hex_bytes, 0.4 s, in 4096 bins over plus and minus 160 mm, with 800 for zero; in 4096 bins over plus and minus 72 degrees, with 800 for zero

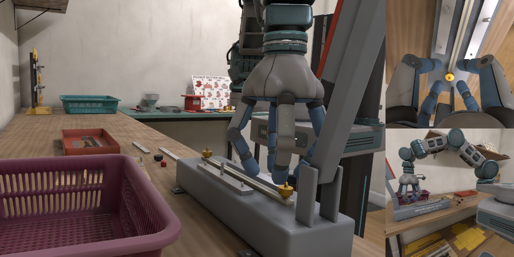R 126 121 451, 0 100 -5, 99 0 -14, 47, tips 0 -33 157, 32 0 157, 0 33 157, -32 0 157. Camera 230, 1 15 99, 100 -3 0

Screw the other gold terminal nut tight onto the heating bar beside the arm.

7C47237A282A80B6C00798005E1808A19800809800A0480D5EA80080A
